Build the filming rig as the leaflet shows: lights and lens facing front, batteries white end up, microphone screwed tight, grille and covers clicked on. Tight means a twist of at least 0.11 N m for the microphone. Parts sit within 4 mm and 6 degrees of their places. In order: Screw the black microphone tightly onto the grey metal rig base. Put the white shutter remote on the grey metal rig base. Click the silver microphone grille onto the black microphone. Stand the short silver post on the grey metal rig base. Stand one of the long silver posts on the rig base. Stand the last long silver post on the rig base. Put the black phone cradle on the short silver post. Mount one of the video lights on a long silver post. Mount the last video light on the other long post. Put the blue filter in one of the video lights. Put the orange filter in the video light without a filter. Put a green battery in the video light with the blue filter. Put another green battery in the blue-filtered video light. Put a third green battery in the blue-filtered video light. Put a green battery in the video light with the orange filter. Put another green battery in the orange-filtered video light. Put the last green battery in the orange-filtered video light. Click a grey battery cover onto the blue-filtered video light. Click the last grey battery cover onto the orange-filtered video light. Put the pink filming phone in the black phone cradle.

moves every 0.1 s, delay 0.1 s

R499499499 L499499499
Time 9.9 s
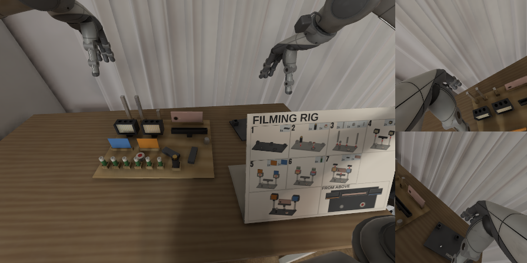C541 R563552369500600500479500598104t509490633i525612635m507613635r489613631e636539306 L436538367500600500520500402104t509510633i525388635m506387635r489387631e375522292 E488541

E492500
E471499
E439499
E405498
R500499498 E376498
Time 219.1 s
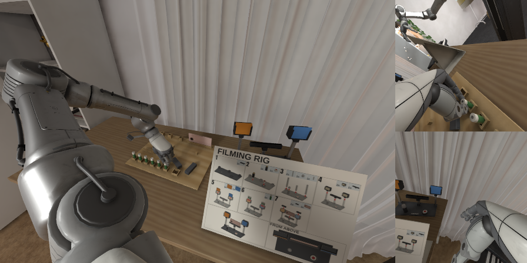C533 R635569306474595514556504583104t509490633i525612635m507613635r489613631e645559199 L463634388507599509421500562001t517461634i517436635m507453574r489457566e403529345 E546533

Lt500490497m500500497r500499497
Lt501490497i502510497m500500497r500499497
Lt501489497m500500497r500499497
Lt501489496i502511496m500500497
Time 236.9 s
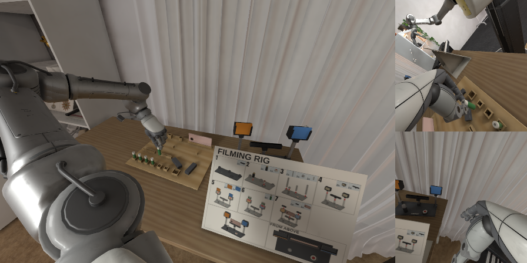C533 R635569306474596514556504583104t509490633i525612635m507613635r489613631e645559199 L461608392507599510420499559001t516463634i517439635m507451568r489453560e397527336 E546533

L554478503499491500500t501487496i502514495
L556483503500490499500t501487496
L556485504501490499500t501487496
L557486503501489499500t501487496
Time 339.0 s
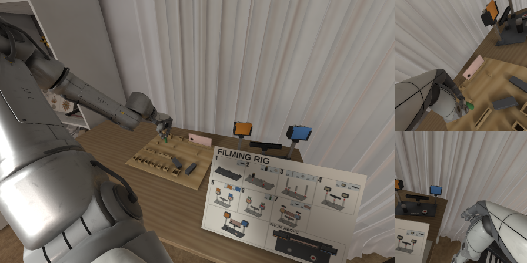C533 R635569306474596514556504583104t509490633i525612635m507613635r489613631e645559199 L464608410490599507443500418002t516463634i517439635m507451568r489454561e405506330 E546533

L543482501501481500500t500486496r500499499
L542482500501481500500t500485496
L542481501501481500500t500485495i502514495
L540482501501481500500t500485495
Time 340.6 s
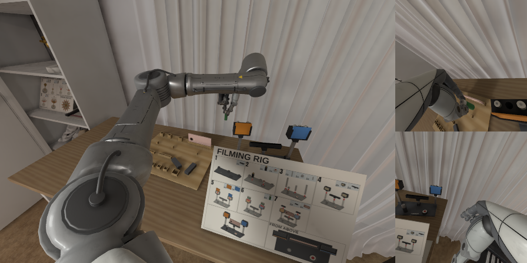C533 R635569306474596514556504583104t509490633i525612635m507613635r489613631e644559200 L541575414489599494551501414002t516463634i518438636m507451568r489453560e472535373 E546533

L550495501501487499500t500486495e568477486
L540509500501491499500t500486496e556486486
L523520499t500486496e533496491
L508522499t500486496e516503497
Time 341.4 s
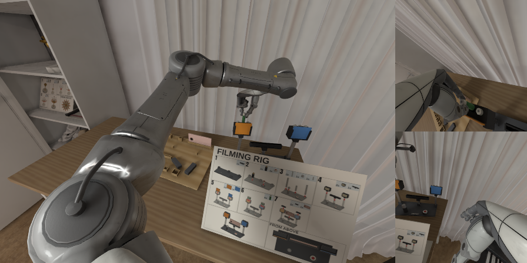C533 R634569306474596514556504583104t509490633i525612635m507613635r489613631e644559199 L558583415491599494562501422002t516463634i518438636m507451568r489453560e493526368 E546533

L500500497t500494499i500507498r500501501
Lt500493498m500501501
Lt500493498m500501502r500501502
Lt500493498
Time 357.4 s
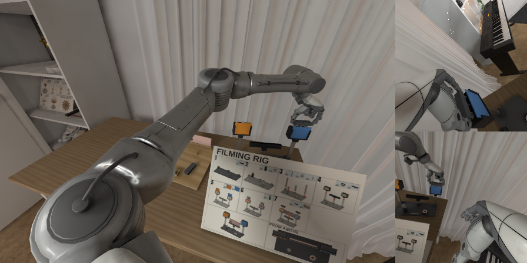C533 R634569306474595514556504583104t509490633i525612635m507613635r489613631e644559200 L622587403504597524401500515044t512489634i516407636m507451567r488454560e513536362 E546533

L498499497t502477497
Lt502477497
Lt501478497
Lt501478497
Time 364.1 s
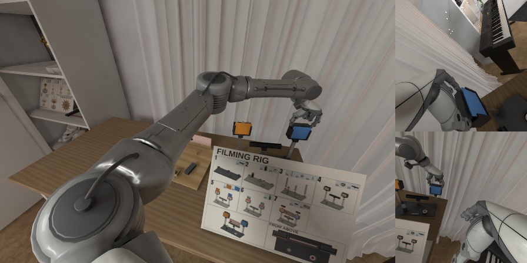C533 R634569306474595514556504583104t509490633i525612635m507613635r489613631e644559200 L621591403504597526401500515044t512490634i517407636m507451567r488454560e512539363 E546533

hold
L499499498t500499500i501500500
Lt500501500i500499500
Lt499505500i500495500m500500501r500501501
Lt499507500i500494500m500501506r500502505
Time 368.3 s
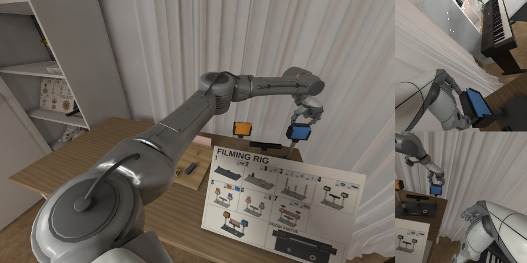C533 R634569306474596514556504583104t509490633i525612635m507613635r489613631e644559200 L623588405505596526401501515035t513485634i516414635m507453580r489456571e514539363 E546533

L499500498t500495500i501506500m500500499r500500499
Lt501491499i502510499m500500497r500500497
L498500497t500490499m500500496r500500497
Lt500494499i501506499r500500497
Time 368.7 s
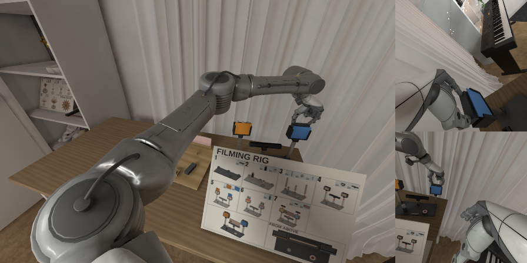C533 R634569306474595514556504583104t509490633i525612635m507613635r489613631e644559200 L622588404504597526401501515033t513484634i516416636m507453578r489456569e514539362 E546533

Lt500496499i500504499m500500497r500500497
L499501498t500497500i500503500m500500497r500500497
Lt500498500i500501500r500499498
Lt500499500m500500501r500499500
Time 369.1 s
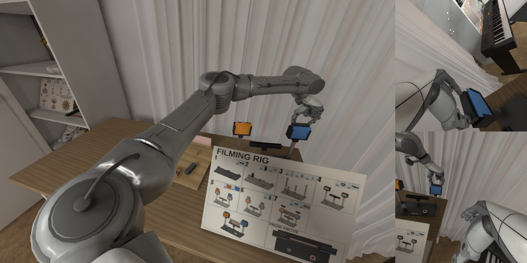C533 R634569306474595514556504583104t509490633i525612635m507613635r489613631e644559200 L622588404504597526401501515033t513484634i516416635m507453574r489455566e514539362 E546533

Lm500500502r500500502
Li501500500m500500503
L499502497r500501502
L499504497t499500500m500500502r500500502
L498507497m500500502r500500502
L498509498
L498511498
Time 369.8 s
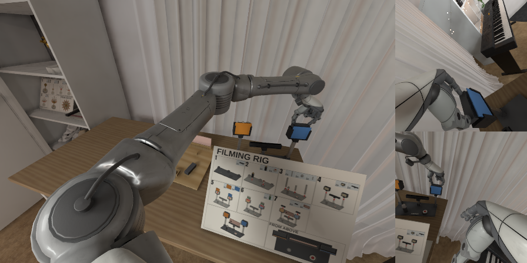C533 R634569306474596514556504583104t509490633i525612635m507613635r489613631e644559200 L623588404505596526401501515033t513484634i516416635m507453578r489456569e514539363 E546533

L499513498r500500501
L499511498m500500501
L499508499
L499506499
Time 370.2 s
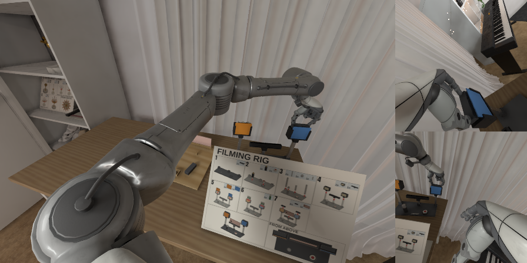C533 R634569306474596514556504583104t509490633i525612635m507613635r489613631e644560200 L623588405505596526401501515034t513485634i516416635m507453579r489456570e515539363 E546533

L499503498
L498501498
L498499498
Li500499500
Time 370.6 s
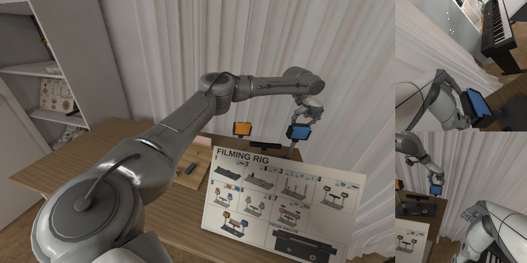C533 R634569306474595514556504583104t509490633i525612635m507613635r489613631e644559200 L623588405505596526401501515033t513484634i517416635m507453579r489456570e514539362 E546533

hold
hold
L498499497
L499498497t499504500i499495501
L499497498t498510500i499489501m500500501r500500501
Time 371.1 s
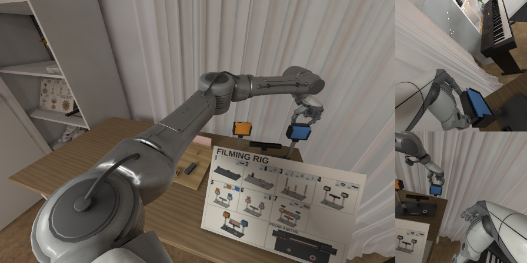C533 R634569306474595514556504583104t509490633i525612635m507613635r489613631e644559200 L622588404504597526401500515035t513485634i516414635m507453579r489456570e514539362 E546533

L499494497t498513500i500486500
L498488497
L495482497e505494495
L482480495500498500500i500498500e487489504
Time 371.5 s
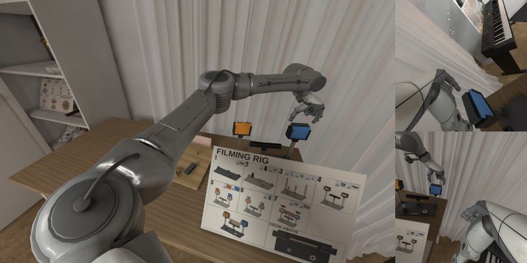C533 R634569306474595514556504583104t509490633i525612635m507613635r489613631e644559200 L622584404504597526401500515054t511497634i516401636m507453580r489456571e513536362 E546533

L467482493499495499500t500501500e467487513
L453491493497492498500e451489518
L445502492496490498500
L443507491495489499500
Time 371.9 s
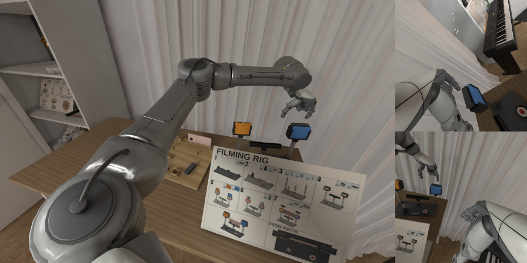C533 R634569306474595514556504583104t509490633i525612635m507613635r489613631e644559200 L608580403504597524400503507056t511498634i516399636m507453580r489456571e499531367 E546533

L444509490495488499500
L445509491495486499500
L444509491494486499500
L443508491494485499500e450500499
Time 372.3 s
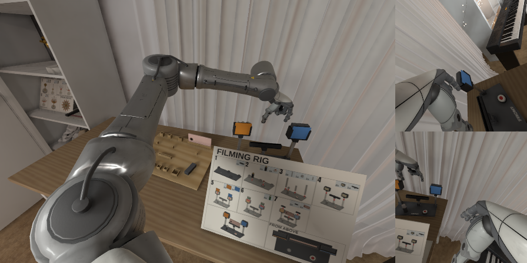C533 R634569306473595514556504583104t509490633i525612635m507613635r489613631e644559199 L582584399503598518401505486056t511498634i516400636m507453580r489456571e468529372 E546533

L443508492494485498500e451500496
L443508492494484498500
L443509491494484499500
L444509491494484499500
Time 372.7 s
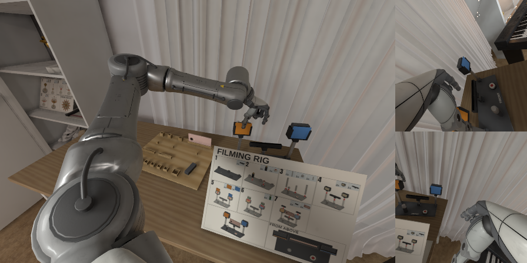C533 R635569306474595514556504583104t509490633i525612635m507613635r489613631e644559199 L559587396503599511407507464056t511498634i516400636m507453580r489456571e445528369 E546533

L444509492494484499500
L444508492494484498500
L444508491494485498500
L443509491494485499500
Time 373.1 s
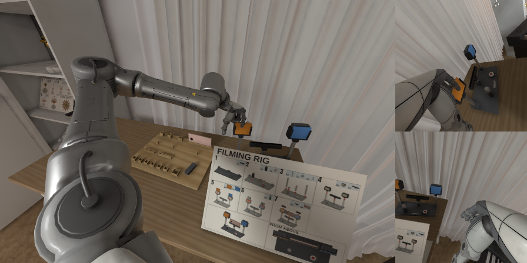C533 R635569306474595514556504583104t509490633i525612635m507613635r489613631e644559199 L536590393505600504418506444056t511498634i516400636m507453580r489456571e424529361 E546533

L443509491494485499500
L444509492495486499500
L444511492495487499500
L447518492495488499500
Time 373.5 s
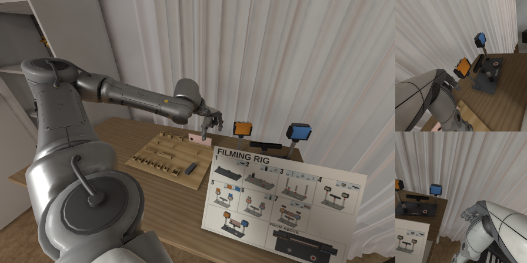C533 R635569306474595514556504583104t509490633i525612635m507613635r489613631e644560200 L513594390507600498431503428056t511498634i516400636m507453580r489456571e406527347 E546533

L452527492496488499500
L461537494496490499500
L471546495497492499500
L483552497498495500500
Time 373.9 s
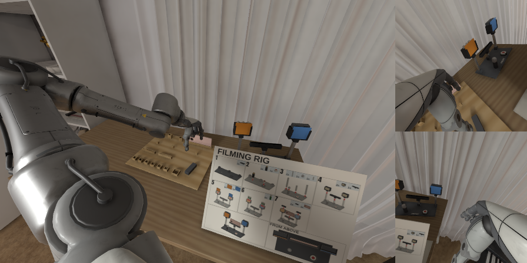C533 R635569306474595514556504583104t509490633i525612635m507613635r489613631e645560200 L497609388510599494442501418056t511498634i516400636m507453580r489456571e399526339 E546533

L492554498
L498551498
L499546498
L499534497
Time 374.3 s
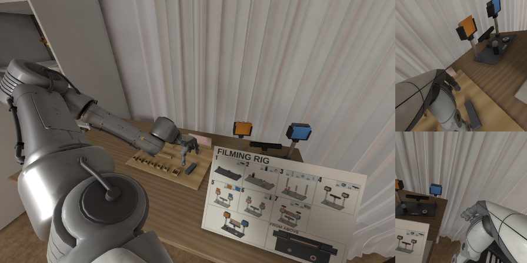C533 R635569306474595514556504583104t509490633i525612635m507613635r489613631e644560200 L494630388509599493444499417056t511498634i516400636m507453580r489456571e404531346 E546533

L499522497
L500510498
hold
hold
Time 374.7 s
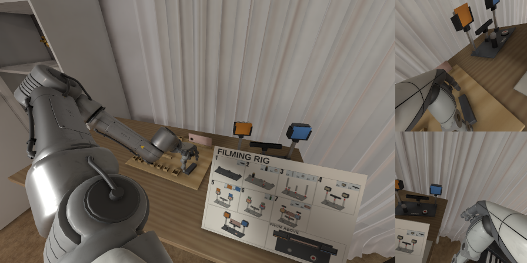C533 R635569306474595514556504583104t509490633i525612635m507613635r489613631e644560200 L494636387510599493444500417056t511498634i516400636m507453580r489456571e406533349 E546533

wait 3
L500499499
hold
L500500499
L500500499
hold
L500500499
L499506499
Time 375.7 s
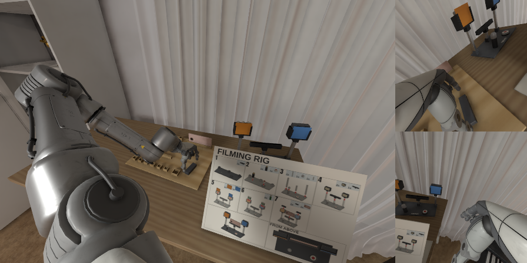C533 R635569306474595514556504583104t509490633i525612635m507613635r489613631e644560200 L494636388510599493444500417056t511498634i516400636m507453580r489456571e406533349 E546533

L498513498500499500500
L499515498
L499512499
L500507498
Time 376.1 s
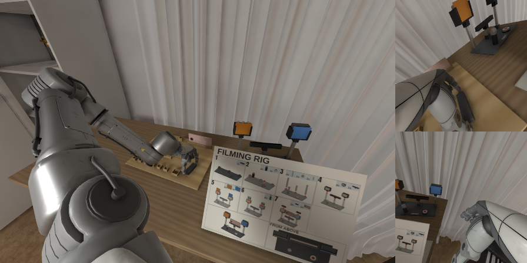C533 R635569306474595514556504583104t509490633i525612635m507613635r489613631e644560200 L494642388510599493444500417056t511498634i516400636m507453580r489456571e408536352 E546533

L500502498
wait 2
Li500501500
Lt500497500i500504500
hold
Lt500497500i500504500
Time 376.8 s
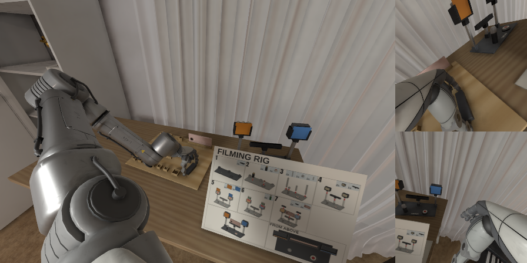C533 R635569306474595514556504583104t509490633i525612635m507613635r489613631e644560200 L494643388510599493444500417053t511497634i516402636m507453580r489456571e408536352 E546533

Lt500497500i500504500
Lt500497500i500504500
Lt501497500i500504500
Lt500497500i500504500
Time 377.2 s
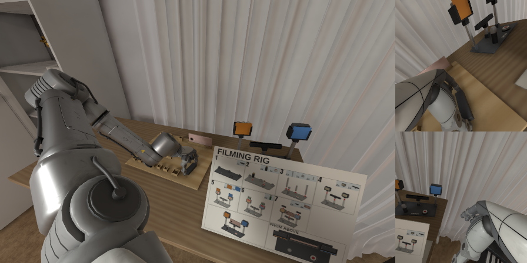C533 R635569306474595514556504583104t509490633i525612635m507613635r489613631e644560200 L494643388510599493444500417047t511494634i516407636m507453580r489456571e408536352 E546533

Lt500498500i500503500
Lt500489500i501511500m500500498r500500498
Lt501481499i502519499m500500496r500500497
Lt501478498i502521498r500500497
Lt501477498i501521497m500500497r500500497
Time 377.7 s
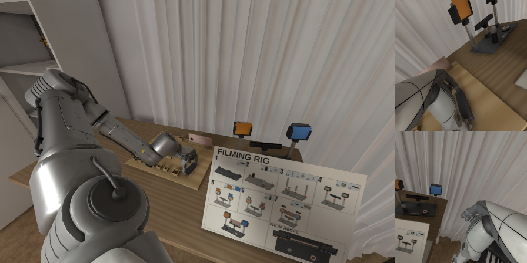C533 R635569306474595514556504583104t509490633i525612635m507613635r489613631e644560200 L494643388510599493444500417045t512492634i517409636m507453577r489456569e408536352 E546533

Lt501477498i501522497m500500497r500500497
Lt501478498m500500497r500500497
Lt501477498m500500497r500499497
Lt501477498m500500497r500499497
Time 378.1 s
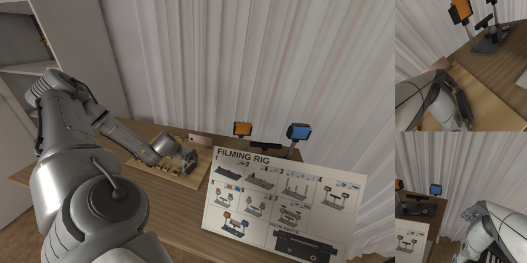C533 R635569306474595514556504583104t509490633i525612635m507613635r489613631e644560200 L494643388510599493444500417044t512492634i517410636m507453573r489456565e408536352 E546533

Lt501477498m500500497r500499497
Lt501477498m500500497
Lt501477498m500499497r500499498
Lt501477498
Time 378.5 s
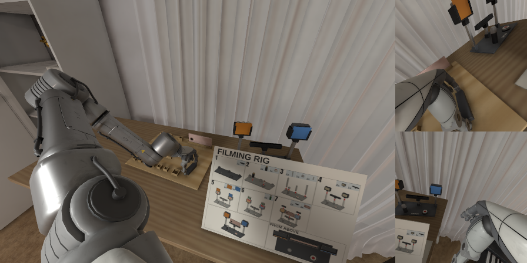C533 R635569306474595514556504583104t509490633i525612635m507613635r489613631e644560200 L494643388510599493444500417044t512492634i517410636m507453569r489455561e408536352 E546533

Lt501477498r500499499
L500498499t501477498
L500492499t501477498
L500486498t501477498
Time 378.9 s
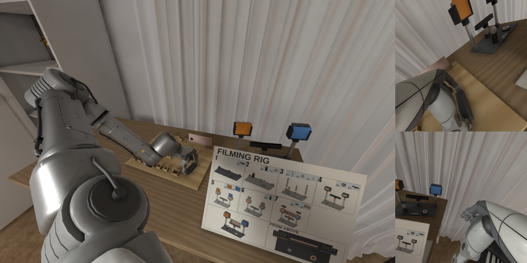C533 R635569306474595514556504583104t509490633i525612635m507613635r489613631e644560199 L494641388510599493444500417045t512492634i517410636m507452568r489454560e408536351 E546533

L500482498t501477498
L500482498t501477498
L500489498t501477498
L500495499t501477498
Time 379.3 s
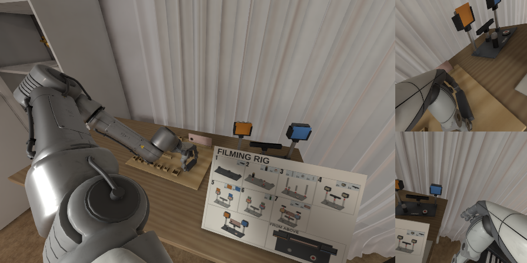C533 R635569306474595514556504583104t509490633i525612635m507613635r489613631e644560200 L494635388510599493444500417045t512492634i517410636m507452568r489454560e406533349 E546533

Lt501477498
Lt501477498
L500498498t501477498
L500492498t501477498
L500483499t501477498
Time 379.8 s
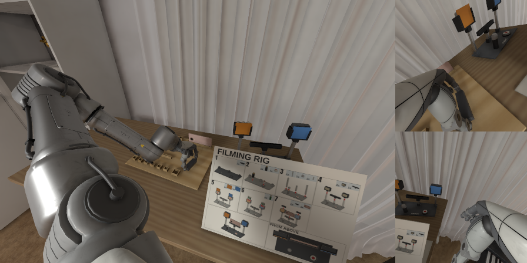C533 R635569306474595514556504583104t509490633i525612635m507613635r489613631e644560200 L494635388510599493444500417045t512492634i517410636m507452568r489454560e405532348 E546533

L501470499t501477498
L503459500t501477498
L508451502501503500500t501478498
L514450504500508500500t501478498
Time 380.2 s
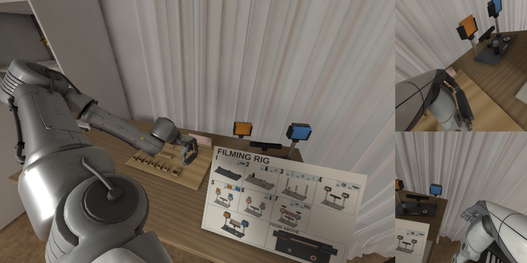C533 R635569306474595514556504583104t509490633i525612635m507613635r489613631e644560200 L495621388510599493444500417045t512492634i517410636m507452568r489454560e401528342 E546533

L522453508500513500500t501477498
L528458510500517500500t501477498
L532465511500518500500t501477498
L534471512500519500500t501477498
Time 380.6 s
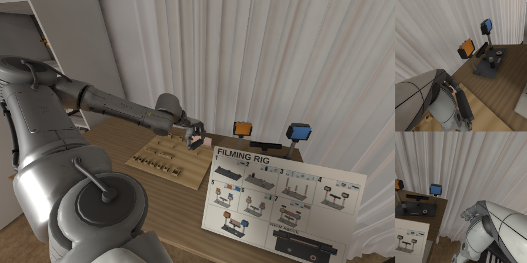C533 R635569306474596514556504583104t509490633i525612635m507613635r489613631e644560200 L505603392509599491429500430045t512492634i517410636m507452568r489454560e404527345 E546533

L534477512500519500500t501477498
L534480512501519500500t501478498
L534481512501518500500t501477498
L534481512500518500500t501477498e539503528
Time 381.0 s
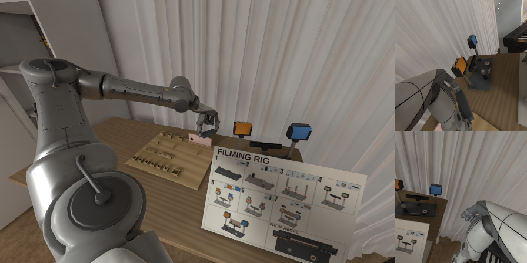C533 R635569306474596514556504583104t509490633i525612635m507613635r489613631e644559200 L519593398506599490412500452045t512492634i517410636m507452568r489454560e415529355 E546533

L534481512500519500500t501477498e541501526
L535481513501519500500t501477498e545501525
L535480513501518500500t501478498
L537479513500518500500t501477498
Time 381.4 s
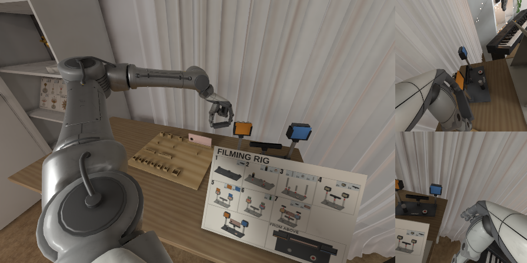C533 R635569306474596514556504583104t509490633i525612635m507613635r489613631e644559199 L533586404503599488403500477045t512492634i517410636m507452568r489454560e431528364 E546533

L539479514500519500500t501477498
L542481515501518500500t501477498
L542492515501515500500t501477498
L539505513501512500500t501478498
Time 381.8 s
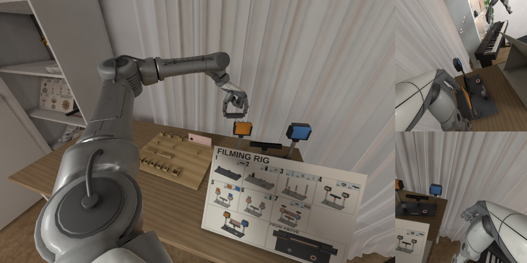C533 R635569306474596514556504583104t509490633i525612635m507613635r489613631e644559199 L549578410500599488400500503045t512492634i517410636m507452568r489454560e454531371 E546533

L525517508500507500500t501478498e544515508
L510521502t501477498e522512504
L500517499t501477498
L498510498t501477498
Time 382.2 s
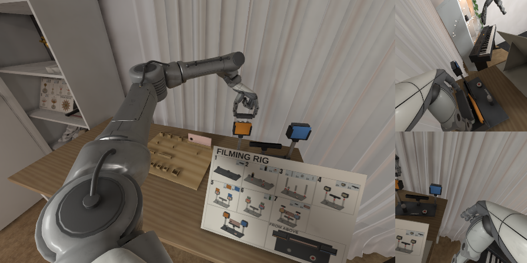C533 R634569306474595514556504583104t509490633i525612635m507613635r489613631e644559199 L558585414499599487401500512045t512492634i517410636m507452568r489454560e463535373 E546533

L499504498t501477498
Lt501477498
Lt501477498
Lt501477498
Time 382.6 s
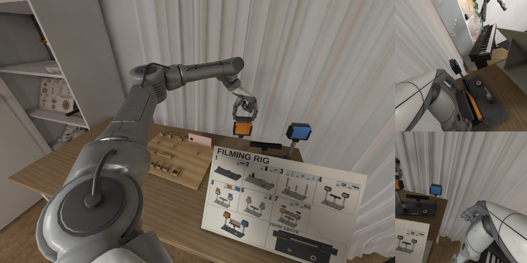C533 R635569306474595514556504583104t509490633i525612635m507613635r489613631e644559199 L558587414499599488401500511045t512492634i517410636m507452568r489454560e463536373 E546533

L499499498t501477498
Lt501477498
Lt501477498
L499499497t501477498
Lt501477498
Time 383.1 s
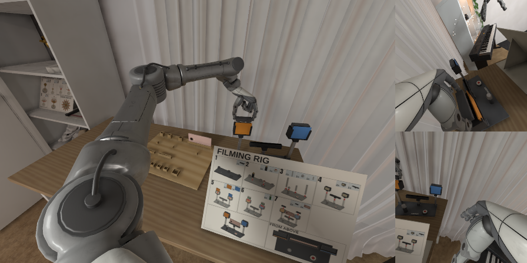C533 R634569306474595514556504583104t509490633i525612635m507613635r489613631e644559199 L558587414499599488401500511045t512492634i517410636m507452568r489454560e462536373 E546533

Lt501477498
Lt501477498
Lt501477498
L500500498t501477498
L500501499501500500500t501477498
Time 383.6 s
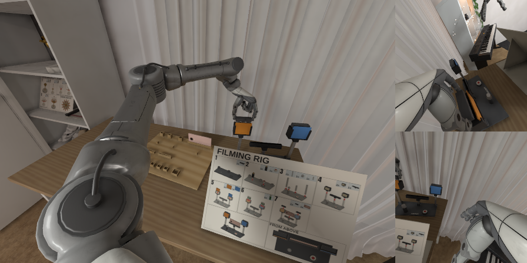C533 R634569306474595514556504583104t509490633i525612635m507613635r489613631e644559199 L558587414499599488401500511045t512492634i517410636m507452568r489454560e462536373 E546533

L500502499t501477498
L500504498t501477498
L500505498t501477498
L500505498t501477498
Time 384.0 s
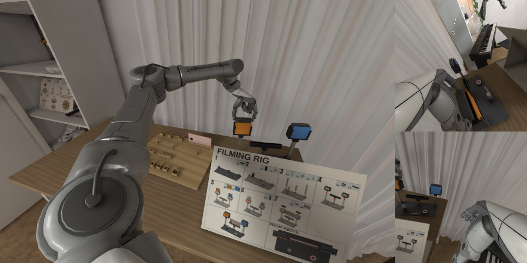C533 R634569306474595514556504583104t509490633i525612635m507613635r489613631e644559199 L558589414499599488401500511045t512492634i517410636m507452568r489454560e462536373 E546533

L500504498t501477498
L500504498t501477498
L499503498t501477498
Lt501477498
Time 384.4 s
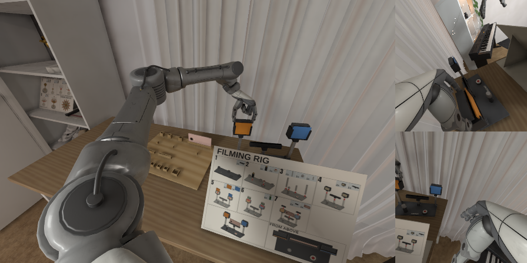C533 R634569306474595514556504583104t509490633i525612635m507613635r489613631e644559199 L558591414499599488401500511045t512492634i517410636m507452568r489454560e462537373 E546533

Lt501477498
L500500498t501478498
Lt501478498
Lt503467495i503531494
L500501498t503463494i503535493
L500502498t503462493i503536492
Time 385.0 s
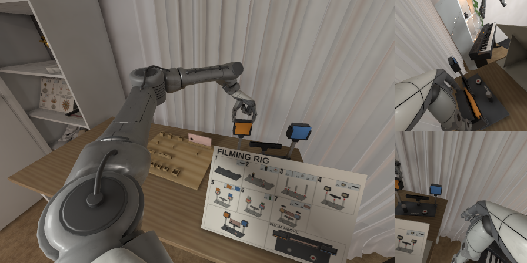C533 R635569306474595514556504583104t509490633i525612635m507613635r489613631e644559199 L558591414499599488401500511044t512491634i517410635m507452568r489454560e462537374 E546533

L500504497t504462493
L500506497t503462493
L499508498t503462493
Lt503463493
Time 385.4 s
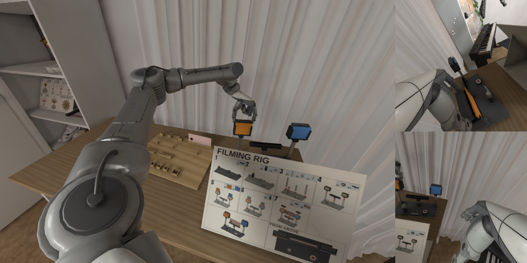C533 R635569306474595514556504583104t509490633i525612635m507613635r489613631e644559200 L558591414499599489401500511044t512491634i517410635m507452568r489454560e462538374 E546533

L499505498t503463493
L500503498t503462493
L500502498t504462493
Lt504462493
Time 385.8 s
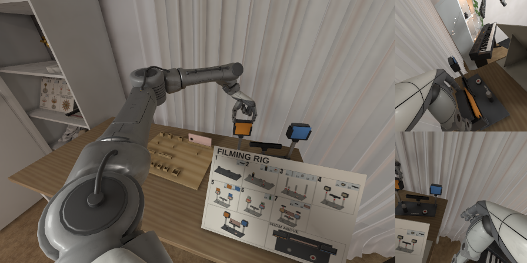C533 R635569306474595514556504583104t509490633i525612635m507613635r489613631e644559200 L558591414499599489401500511044t512491634i517410635m507452568r489454560e462538374 E546533

L499502498t504462493
Lt504462493
Lt504462493
Lt504462493
L500500498t504462493
Lt504462493
L500500498t504462493
Lt504462493
Lt504462493
Lt504462493
Lt504462493
